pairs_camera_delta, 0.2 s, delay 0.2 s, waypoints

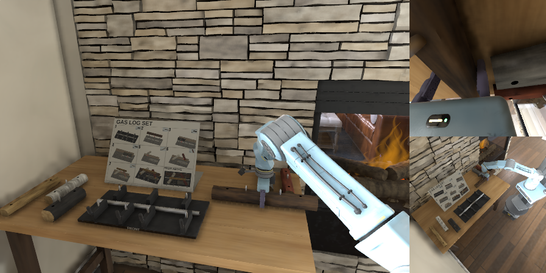R 234 234 1112, 1 94 33, 23 -33 92, 68. Base. Camera 615, -2 -94 -33

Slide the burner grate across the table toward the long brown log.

position x=+1 y=-1 z=+3 rotation rx=-0.6 ry=-0.6 rz=-0.5 grip=+1 | base forward=+0 left=+0 turn_left=+0.0
